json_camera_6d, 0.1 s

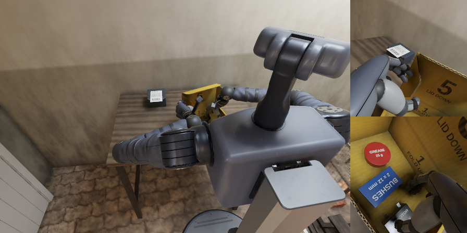R 230 20 1195, 22 82 52, -66 -27 70, 62, tips 15 8 124, 24 84 125, 6 86 125, -10 40 66, -21 39 60. L 76 -56 1074, 43 -16 89, 86 39 -34, 41, tips 14 -20 124, 24 -79 125, 6 -74 126, -10 -40 66, -21 -39 59. Base. Camera 873, -4 -72 -69
{"right": {"position": [0.230, 0.020, 1.195], "rotation": [-0.715, 0.500, -0.488, -0.664, -0.269, 0.698], "gripper": 0.062, "thumb": [0.015, 0.008, 0.124], "index": [0.024, 0.084, 0.125], "middle": [0.006, 0.086, 0.125], "ring": [-0.010, 0.040, 0.066], "little": [-0.021, 0.039, 0.060]}, "left": {"position": [0.076, -0.056, 1.074], "rotation": [0.294, -0.907, -0.302, 0.855, 0.390, -0.341], "gripper": 0.041, "thumb": [0.014, -0.020, 0.124], "index": [0.024, -0.079, 0.125], "middle": [0.006, -0.074, 0.126], "ring": [-0.010, -0.040, 0.066], "little": [-0.021, -0.039, 0.059]}, "base": [0.000, 0.000, 0.000]}

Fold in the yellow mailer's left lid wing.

{"right": {"position": [0.234, 0.034, 1.205], "rotation": [-0.716, 0.501, -0.487, -0.665, -0.275, 0.695], "gripper": 0.047, "thumb": [0.019, 0.026, 0.123], "index": [0.024, 0.084, 0.125], "middle": [0.006, 0.086, 0.125], "ring": [-0.010, 0.040, 0.066], "little": [-0.021, 0.039, 0.060]}, "left": {"position": [0.056, -0.048, 1.069], "rotation": [0.336, -0.886, -0.320, 0.807, 0.446, -0.386], "gripper": 0.038, "thumb": [0.015, -0.022, 0.124], "index": [0.024, -0.076, 0.125], "middle": [0.006, -0.073, 0.125], "ring": [-0.010, -0.040, 0.065], "little": [-0.021, -0.039, 0.059]}, "base": [0.000, 0.000, 0.000]}
